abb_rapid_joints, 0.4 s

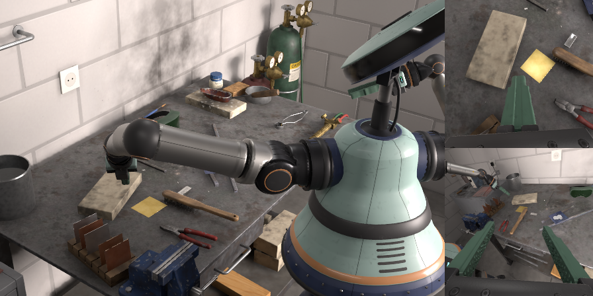R joints 48 38 -10 121 -77 83 5, 390 -91 398, 17 91 -38, 90 -30 -32, 80. L joints 5 110 -38 95 -50 27 -28, 422 550 143, 54 -8 -84, -8 -100 4, 0. Torso joints 425. Camera -1057 577 1107, 85 -18 -50, -18 -98 3
T_ROB_R: MoveAbsJ [47.8,38.1,-9.8,120.6,-76.9,82.7,5.2], vmax, fine, tool0;
T_ROB_R: g_MoveTo 80.0;
T_ROB_L: MoveAbsJ [5.1,109.6,-37.8,95.1,-50.0,26.9,-27.8], vmax, fine, tool0;
T_ROB_L: g_MoveTo 0.0;
Set_torso [424.7];

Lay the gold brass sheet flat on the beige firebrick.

T_ROB_R: MoveAbsJ [48.1,38.0,-9.8,120.5,-76.9,82.7,5.4], vmax, fine, tool0;
T_ROB_L: MoveAbsJ [9.4,106.8,-41.1,92.6,-51.2,29.5,-31.1], vmax, fine, tool0;
Set_torso [423.5];
